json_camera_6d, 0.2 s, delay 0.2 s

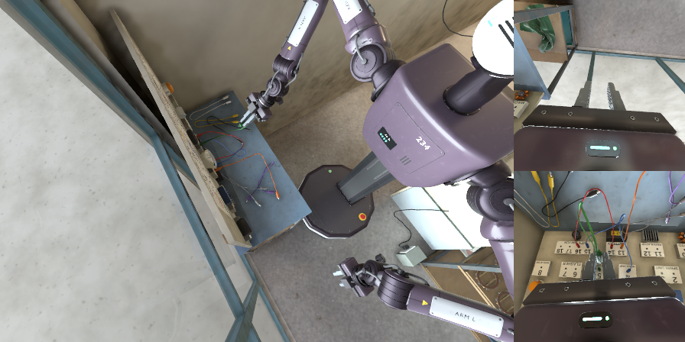R -50 -207 1021, -60 49 63, 50 85 -18, 11. L 300 386 872, -22 44 87, 50 82 -29, 30. Base. Camera 1125, -4 -32 -95
{"right": {"position": [-0.050, -0.207, 1.021], "rotation": [0.620, -0.207, 0.756, 0.499, 0.848, -0.177], "gripper": 0.011}, "left": {"position": [0.300, 0.386, 0.872], "rotation": [0.841, -0.367, 0.398, 0.496, 0.818, -0.293], "gripper": 0.030}, "base": [0.000, 0.000, 0.000]}

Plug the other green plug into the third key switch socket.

{"right": {"position": [-0.130, -0.269, 1.058], "rotation": [0.599, -0.311, 0.738, 0.490, 0.871, -0.031], "gripper": 0.000}, "left": {"position": [0.299, 0.385, 0.872], "rotation": [0.841, -0.367, 0.397, 0.496, 0.818, -0.293], "gripper": 0.030}, "base": [0.000, 0.000, 0.000]}
